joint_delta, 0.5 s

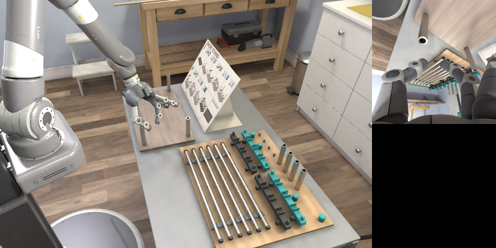R joints -42 23 -24 132 -43 36 26, 463 15 152, 14 -41 -90, 97 24 4, 26, tips 0 -26 176, 30 121 160, 0 23 178, -30 124 157. Torso joints 721. Base. Camera 49 -799 900, 45 62 -64, 81 -59 -1

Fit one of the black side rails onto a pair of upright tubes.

R756555563375651478291500t500500500i500504496m500500500r500501499 B500500500
